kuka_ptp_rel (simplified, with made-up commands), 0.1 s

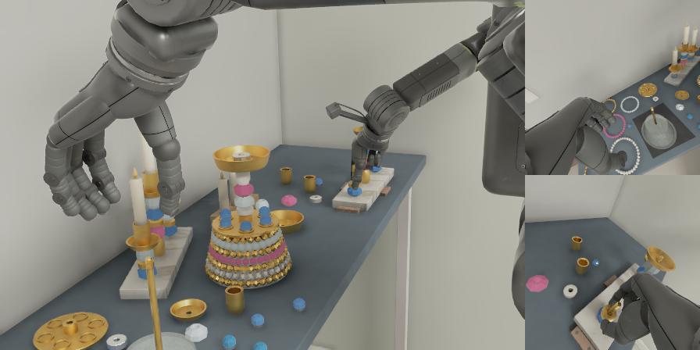R joints 54 76 -85 118 28 -78 131, 382 -430 56, 19 7 -98, 36 -93 0, 14, tips 15 26 124, 15 65 126, 7 44 64, -11 43 57, -22 41 52. L joints 48 117 -43 120 113 -49 12, 327 434 337, 0 -20 -98, -100 0 -1, 47, tips 15 -16 124, 21 -78 126, 4 -78 125, -12 -78 122, -27 -80 109. Torso joints 365. Base. Camera 13 841 518, 40 -86 -32, -91 -41 -5

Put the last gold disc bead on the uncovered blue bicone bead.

R: GRIP(14.9)
L: GRIP(47.7)
